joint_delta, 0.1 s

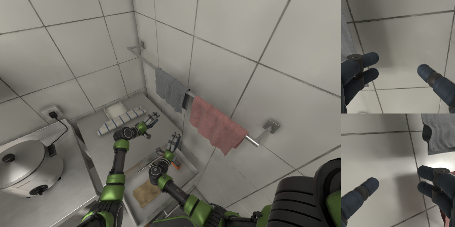R joints -42 0 80 -78 -79 94, 539 -112 446, 72 -53 45, -33 31 89, 50, tips 0 -34 145, 12 33 146, -12 33 147. L joints -6 12 87 37 -58 -62, 680 1 469, 58 -81 4, 18 8 -98, 50, tips 0 34 145, 12 -33 147, -12 -33 146. Torso joints 723. Base. Head -8 48. Camera 112 -10 1140, 66 -9 -74, -14 -99 0

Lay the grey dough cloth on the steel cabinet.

R519535445432485521500t500500500i500500500m500500500 L492526438645555435501t500500500i500500500m500500500 E499500
